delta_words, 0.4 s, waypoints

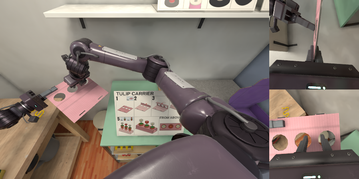R -331 407 416, -48 81 32, 56 1 83, 38. L -432 404 366, 56 1 83, -20 97 13, 2. Base. Head -32 47. Camera 1543, 0 74 67, 100 0 0

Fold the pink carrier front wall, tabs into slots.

R right 10 up 15 near 1 tipnear 2 ccw 1 tipleft 1 L right 0 tipaway 0 close 2 B500500500
